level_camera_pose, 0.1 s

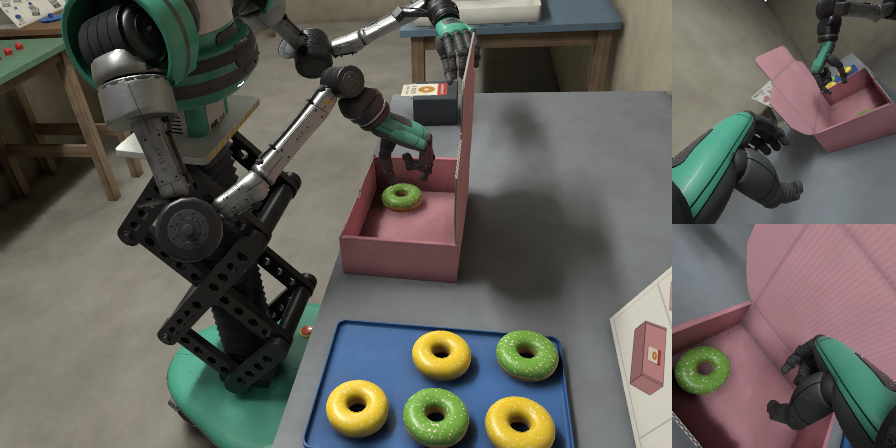R 79 520 892, 0 100 -1, 100 0 8, 25, tips 15 19 124, 15 74 125, 6 44 74, -10 40 66, -21 39 60. L 209 459 1205, 5 86 -50, -8 50 86, 50, tips 15 -14 124, 21 -79 125, 4 -79 126, -13 -80 122, -28 -82 109. Base. Camera 1442, -6 56 82, 99 10 0
R520630473500600499600500508025t500500500i500500500m500500500r500500500l500500500 L552615551505586450492550586050t500500500i500500500m500500500r500500500l500500500 B500500500

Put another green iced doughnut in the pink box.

R517630459500600499600500509024i500501500l499500499 Li500499501r500499500l500501500
